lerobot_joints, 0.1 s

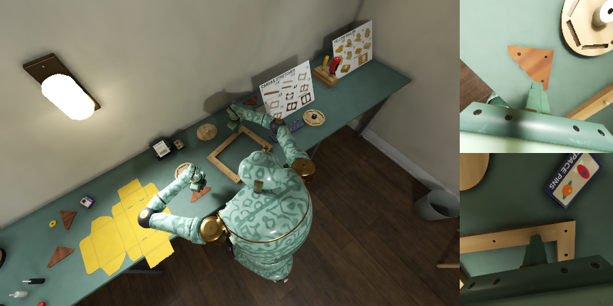R joints 95 24 -84 56 -132 106 -20, 658 -215 827, 0 -1 -100, 31 -95 1, 0. L joints 98 50 -91 128 -130 108 86, 415 189 855, 0 0 -100, 68 -74 -1, 0. Torso joints 219. Base. Camera -108 198 1999, 47 -21 -86, -53 -84 -9
{"right_j1.pos": 94.6, "right_j2.pos": 23.9, "right_j3.pos": -84.0, "right_j4.pos": 56.2, "right_j5.pos": -132.0, "right_j6.pos": 106.0, "right_j7.pos": -19.5, "right_grip.pos": 0, "left_j1.pos": 98.1, "left_j2.pos": 50.2, "left_j3.pos": -90.6, "left_j4.pos": 127.7, "left_j5.pos": -130.0, "left_j6.pos": 107.6, "left_j7.pos": 85.7, "left_grip.pos": 0, "t1.pos": 219.5, "forward.pos": 0.0, "left.pos": 0.0, "turn_left.pos": 0.0}

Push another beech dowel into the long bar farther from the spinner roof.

{"right_j1.pos": 96.7, "right_j2.pos": 26.8, "right_j3.pos": -84.4, "right_j4.pos": 59.7, "right_j5.pos": -131.5, "right_j6.pos": 108.3, "right_j7.pos": -20.0, "right_grip.pos": 0, "left_j1.pos": 98.0, "left_j2.pos": 50.1, "left_j3.pos": -90.7, "left_j4.pos": 127.6, "left_j5.pos": -130.0, "left_j6.pos": 107.5, "left_j7.pos": 85.8, "left_grip.pos": 0, "t1.pos": 220.0, "forward.pos": -0.1, "left.pos": 0.0, "turn_left.pos": 0.0}
